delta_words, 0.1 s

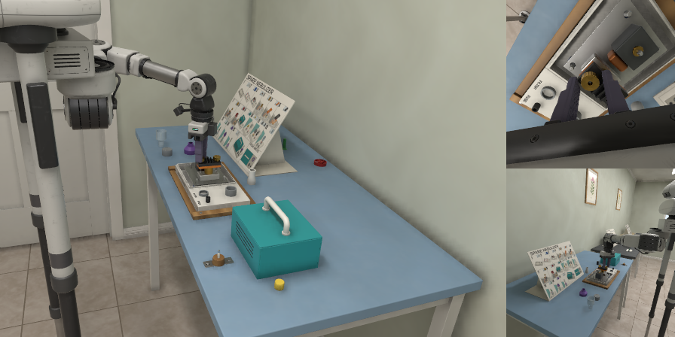R -126 543 1281, 0 100 0, 23 0 97, 31. Base. Camera 1490, 3 41 91, 100 -7 0

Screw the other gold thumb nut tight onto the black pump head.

R left 1 up 1 ccw 27 B500500500
